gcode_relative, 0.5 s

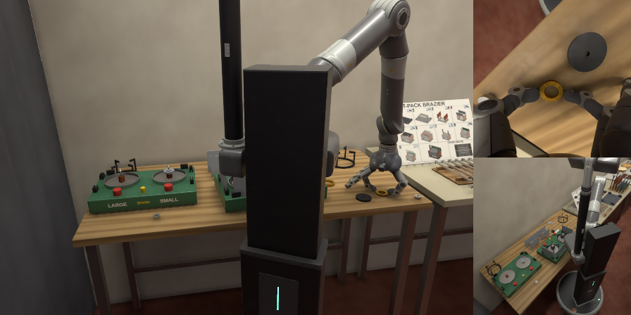R 446 -259 11, 0 0 -100, 21 98 0, 41, tips 0 -34 158, 30 125 157, 0 30 160, -30 124 157. Base. Camera -921 -193 656, 87 35 -36, 36 -93 -3

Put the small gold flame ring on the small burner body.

G91 G1 X0.0 Y0.0 Z0.0 A0.0 B0.0 C0.0 S20.4
M100 (thumb) 0.0 8.3 -2.5
M100 (index) 0.0 -7.1 6.1
M100 (middle) 0.0 -11.7 -4.3
M100 (ring) 0.0 -6.8 6.0
